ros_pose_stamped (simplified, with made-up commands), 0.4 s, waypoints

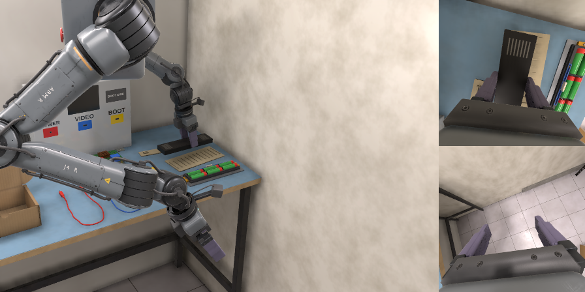R 218 -316 203, 53 11 -84, 16 -99 -3, 94. L 325 492 67, 20 8 -98, 37 -93 0, 58. Base. Camera -37 -1276 969, 24 86 -45, 97 -24 6
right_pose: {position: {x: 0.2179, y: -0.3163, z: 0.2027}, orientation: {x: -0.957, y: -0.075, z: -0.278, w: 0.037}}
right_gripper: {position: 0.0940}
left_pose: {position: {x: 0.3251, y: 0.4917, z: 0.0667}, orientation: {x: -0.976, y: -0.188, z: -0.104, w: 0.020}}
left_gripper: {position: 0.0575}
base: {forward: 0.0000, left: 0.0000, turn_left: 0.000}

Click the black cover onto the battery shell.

right_pose: {position: {x: 0.2179, y: -0.3164, z: 0.2028}, orientation: {x: -0.957, y: -0.075, z: -0.278, w: 0.037}}
left_pose: {position: {x: 0.3749, y: 0.3916, z: 0.0673}, orientation: {x: -0.978, y: -0.180, z: -0.101, w: 0.019}}
left_gripper: {position: 0.0482}
base: {forward: 0.0000, left: -0.0001, turn_left: 0.000}
